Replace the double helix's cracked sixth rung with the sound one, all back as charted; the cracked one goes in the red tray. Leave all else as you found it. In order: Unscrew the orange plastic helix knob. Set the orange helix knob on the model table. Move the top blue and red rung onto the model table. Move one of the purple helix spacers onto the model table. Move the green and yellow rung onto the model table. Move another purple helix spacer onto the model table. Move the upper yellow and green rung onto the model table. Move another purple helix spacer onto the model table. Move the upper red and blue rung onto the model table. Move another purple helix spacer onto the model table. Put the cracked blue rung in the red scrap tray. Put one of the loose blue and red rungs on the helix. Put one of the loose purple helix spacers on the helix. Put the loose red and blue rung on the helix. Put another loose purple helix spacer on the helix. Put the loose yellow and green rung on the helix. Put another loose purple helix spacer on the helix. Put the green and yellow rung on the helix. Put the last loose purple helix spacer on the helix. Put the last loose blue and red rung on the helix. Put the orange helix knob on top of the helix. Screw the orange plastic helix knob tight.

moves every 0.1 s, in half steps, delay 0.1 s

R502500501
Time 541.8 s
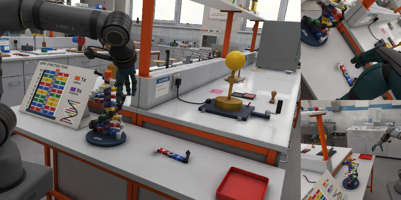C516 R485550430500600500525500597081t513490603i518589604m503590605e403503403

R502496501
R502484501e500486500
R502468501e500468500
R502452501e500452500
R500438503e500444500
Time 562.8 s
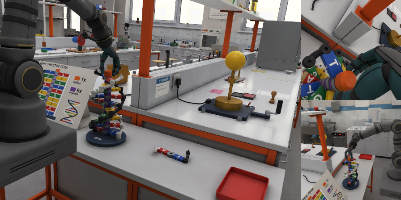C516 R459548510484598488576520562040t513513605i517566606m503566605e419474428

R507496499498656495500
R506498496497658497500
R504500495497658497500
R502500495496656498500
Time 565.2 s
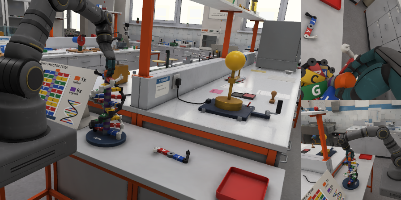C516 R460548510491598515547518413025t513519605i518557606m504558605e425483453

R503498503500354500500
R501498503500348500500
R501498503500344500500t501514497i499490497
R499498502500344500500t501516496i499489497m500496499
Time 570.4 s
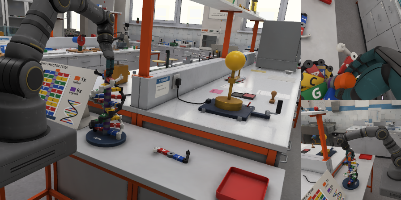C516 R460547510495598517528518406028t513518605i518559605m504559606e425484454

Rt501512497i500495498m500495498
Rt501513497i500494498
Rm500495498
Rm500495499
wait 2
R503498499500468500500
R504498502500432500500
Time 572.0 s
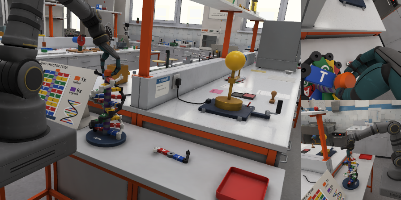C516 R460547511482598497598518512026t514520604i518558605m503558605e421475436

R499498502501348498500t500517496
R500498500503352499500t499516496m501494498
R500498500503356499500
R500498500502358501500
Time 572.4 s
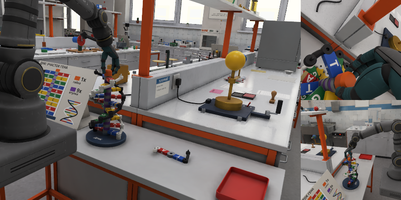C516 R459547511490598484557519580025t514521604i517559605m503558605e419473428

R500498500502356501500
R500498500501350503500
R501498498503346503500
R501498498503342503500
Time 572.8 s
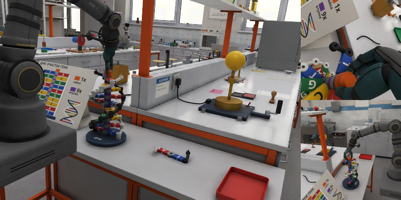C516 R459547510505598481484519597025t514521604i518559605m503559605e423474430

R501498498502342505500
R502498496500342504500
R502500496498342504500
R502500496499344502500t498514496
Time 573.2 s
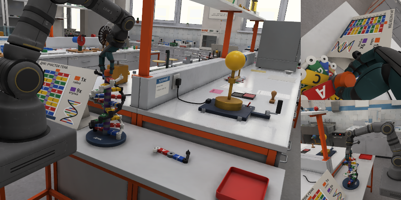C516 R459547510516598491416519552025t514521604i518559605m503559605e431478439

R503500497499354502500t499507499i500495499m500497499
R503498497499370502500t501500500i500501500m500501500
R503498497499404502500t500499500
R503500499497442501500t500498500i500502500m500502500
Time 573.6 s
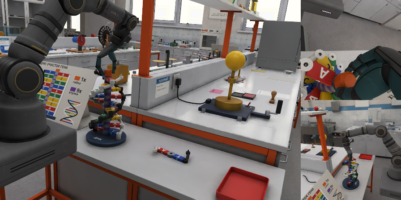C516 R460547510518598505404519478027t514520605i518560605m503560605e438485448

R503500499497494501500t499498500i500502500m500502500
R500500500497542501500t500497500i500503500m500503500
R499498502500588500500t499495500i500505500m500505500e483480475
R499498502500622500500i500503500m500504500
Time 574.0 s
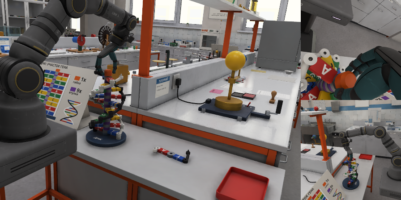C516 R460547510517598505405518475033t514517605i518563605m503562606e439486450

R500498504500642500500m500502500
R501498503502652501500
R503498503502656501500
R503498503502656501500
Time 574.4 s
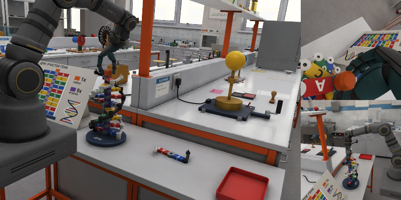C516 R460547510517598491414519547039t513514605i518565605m503565606e434481443

R504498502502656501500t499500500
R505498502502656501500
R505498502502654501500
R505498502502650501500
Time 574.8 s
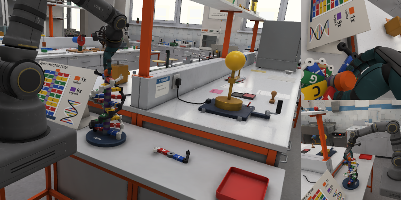C516 R460547510505598481478519596039t513514605i518565605m503565606e425476433

R504498502503646499500
R504498502503644499500
R505498502503644497500
R505498502502648496500
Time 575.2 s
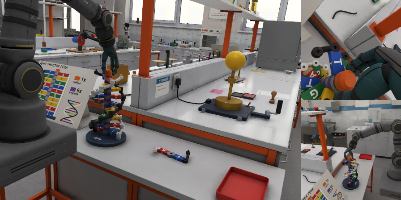C516 R459547510490598483553520582039t513514605i518565605m503565606e420474428

R506498501502654496500
R507498499500658496500
R508498497500658496500
R506498496497658497500
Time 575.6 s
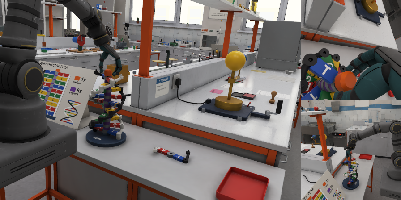C516 R460547511481598497597519517039t513514605i518565605m503565606e420475432

R504498495497658497500
R502498495496658498500
R500500496498654499500t500504500i500496500m500495500
R498500495498638499500t500505500i500495500m500494500
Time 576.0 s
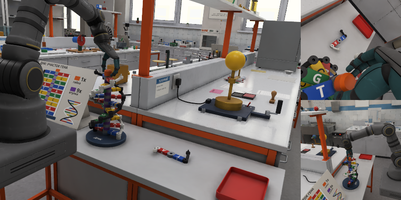C516 R460547510485598512576519438039t513514605i518565605m503565606e422479444

R497500497498612499500t500505500i500495500
R499500497498572499500t500505500i500495500m500494500
Rt500504500i500495500m500494500
Rt500499500i500495500m500499500
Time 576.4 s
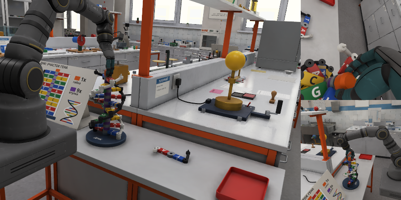C516 R460547510494598517530518406029t512518605i518560605m503559606e425484453

Rt501504499i500498499m501498499
Rt502511497i500495498m501496498
Rt502518495i500491497m500494497
hold
Ri499490498m500493498
Ri499491498m501494499
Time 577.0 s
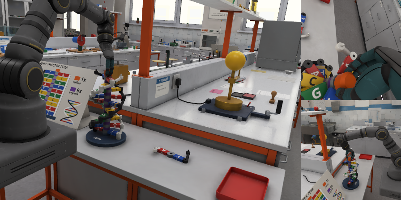C516 R460547510495598517527517405026t512520604i518558605m503558606e425485454

Rt501511498i499493499m501495499
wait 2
R502498501500468500500
R504498502500434500500
R504498502500394500500
R505500502500368500500
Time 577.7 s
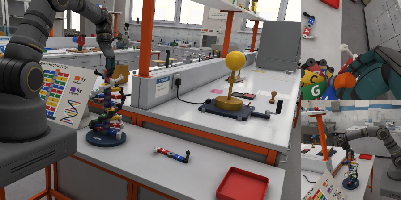C516 R460547510492598515545517412026t513519604i517558605m503558606e424484453

R505500504500352500500
R503498503500346500500t501513497i500493498
R500498504500344500500t502515496i500492498
R500498504500344500500t502517495i500491497m500495498
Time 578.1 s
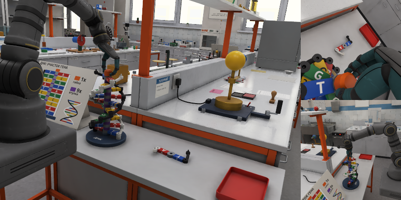C516 R460547511483598505593518469026t513519605i518557605m503558605e421478442

R498498504500342500500
R498498504500344500500
R499498502503346499500t500516496
R499498502503352499500
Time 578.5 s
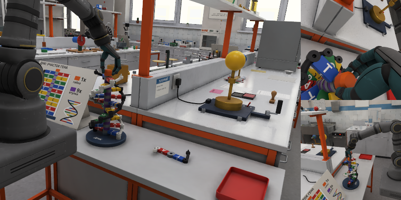C516 R460547511484598490584519550025t514520604i518558605m503558605e420474431

R500498500503356499500
R500498500503358499500
R500498500502354501500
R500498500502348501500
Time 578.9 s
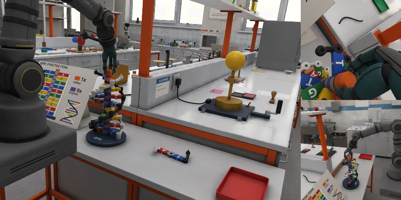C516 R459547510496598482525519595025t513521604i518559605m503558605e420474428

R498498499501344503500
R499498497501342503500
R499498497501342503500
R501498498501342503500
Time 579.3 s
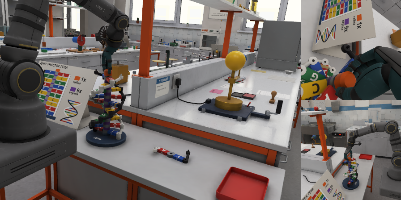C516 R459547510511598485446519582025t513521604i518559605m503558605e426476434

R502498496500342504500
R502498496498342504500t499514496m501494498
R502500495498352504500t500507498i500495499m500497499
R502500496497368501500t500499500i500501500m500501500
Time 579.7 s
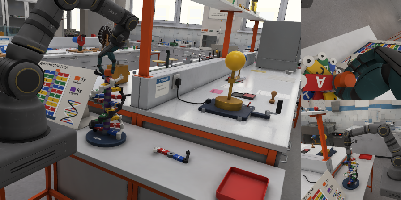C516 R460547510518598499403518514025t513521604i518559605m503558605e435482444

R503498497497402501500
R503498499497442501500t500498500i500502500m500502500
R503500499499494502500t500498500i500502500m500502500
R501500498500542500500t500497500i500503500m500504500
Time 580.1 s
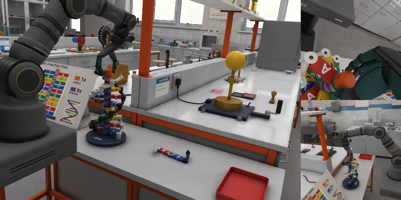C516 R460547510516598507408518464030t514519604i518561605m503560605e438487451

R500500500500588500500t499495500i500505500m500505500
R499498502500622500500i500503500
R500498504500642500500
R500498504500652500500m501500500
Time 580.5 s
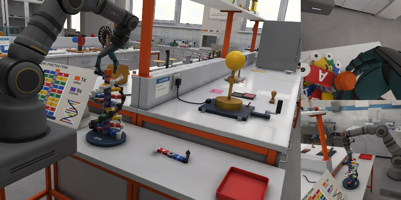C516 R460547510518598499402518508038t513514604i518565605m503565605e437484447

R503498503502656501500
R504498502502658501500
R504498502502658501500
R504498502502656501500
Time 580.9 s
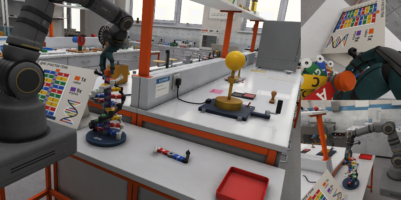C516 R460547510512598485441519579039t513514604i518565605m504565605e430478438

R505498502502654501500
R505498502502650501500
R505498502503646499500
R504498502503644499500
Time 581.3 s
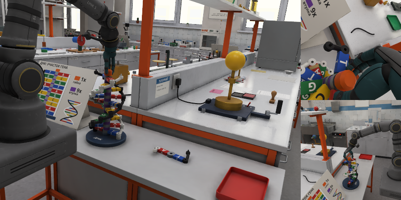C516 R460547510496598481519519596039t513514604i518565605m504565605e422474429

R504498502503644499500
R505498502502648496500
R506496501502652496500
R507496499500656496500
